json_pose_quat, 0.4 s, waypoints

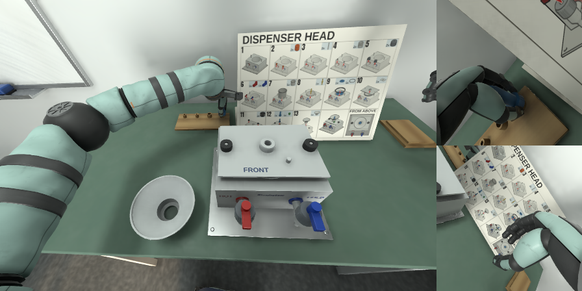R 531 -313 222, 0 0 -100, 91 42 0, 31, tips 12 18 104, 20 61 105, 5 61 105. L 732 90 32, 0 0 -100, -100 0 0, 21, tips 13 -23 104, 20 -57 105, 5 -57 105. Base. Camera 262 13 385, 64 14 -75, 15 -99 -6
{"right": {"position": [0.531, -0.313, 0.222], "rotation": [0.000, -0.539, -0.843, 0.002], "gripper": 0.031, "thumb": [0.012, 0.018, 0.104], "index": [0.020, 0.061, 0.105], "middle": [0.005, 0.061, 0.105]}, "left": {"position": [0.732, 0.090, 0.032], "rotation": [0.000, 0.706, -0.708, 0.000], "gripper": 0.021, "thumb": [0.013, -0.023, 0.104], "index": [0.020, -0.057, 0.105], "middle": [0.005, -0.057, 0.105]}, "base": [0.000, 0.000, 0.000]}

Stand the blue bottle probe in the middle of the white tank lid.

{"right": {"thumb": [0.013, 0.018, 0.105]}, "left": {"position": [0.729, 0.090, 0.052], "gripper": 0.006, "thumb": [0.014, -0.036, 0.101], "index": [0.019, -0.050, 0.104], "middle": [0.005, -0.052, 0.103]}}
